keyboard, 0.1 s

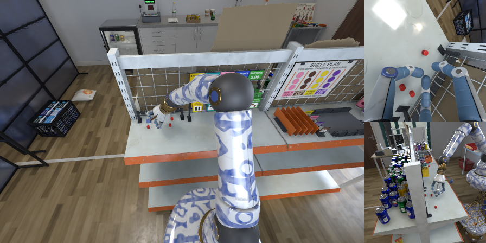R -154 598 563, -48 83 29, -22 -43 87, 14, tips 0 -12 133, 21 12 147, -7 6 130. Base. Camera 682, 0 73 68, 100 0 0

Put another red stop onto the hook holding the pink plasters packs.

> a13 f11 w3 k3 e3 x1
